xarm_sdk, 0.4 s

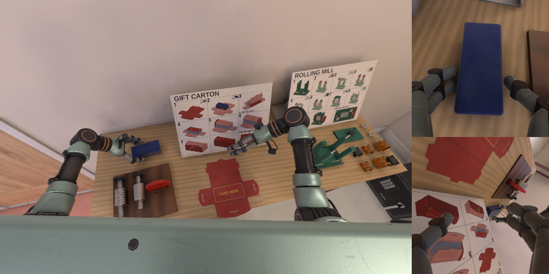R 445 -114 929, -10 75 -66, -69 43 59, 79, tips 0 -49 145, 12 48 147, -12 48 147. L 475 316 807, 21 -58 -79, -94 -35 0, 67, tips 0 43 145, 12 -41 146, -12 -41 146. Base. Camera 121 2 1543, 51 1 -86, 2 -100 0
right.set_servo_cartesian([445.2, -113.6, 928.9, 138.1, 28.3, -144.8])
right.set_gripper_position(536)
right.move_thumb(0.0, -48.8, 145.4)
right.move_index(11.5, 47.7, 146.6)
right.move_middle(-11.5, 47.7, 146.6)
left.set_servo_cartesian([474.8, 316.2, 807.0, 179.9, -38.2, -69.7])
left.set_gripper_position(451)
left.move_thumb(0.0, 42.7, 145.2)
left.move_index(11.5, -41.4, 146.5)
left.move_middle(-11.5, -41.4, 146.5)
base.move(0.0, 0.0, 0.0)

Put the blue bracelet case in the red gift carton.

right.set_servo_cartesian([445.4, -113.6, 928.8, 138.1, 28.3, -144.8])
right.set_gripper_position(537)
right.move_thumb(0.0, -49.1, 145.4)
right.move_index(11.5, 47.6, 146.6)
right.move_middle(-11.5, 47.6, 146.6)
left.set_servo_cartesian([474.7, 316.0, 807.1, 179.9, -38.2, -69.7])
left.set_gripper_position(251)
left.move_thumb(0.0, 15.0, 139.9)
left.move_index(11.5, -18.0, 143.1)
left.move_middle(-11.5, -18.1, 143.1)
base.move(-0.1, -0.1, 0.0)
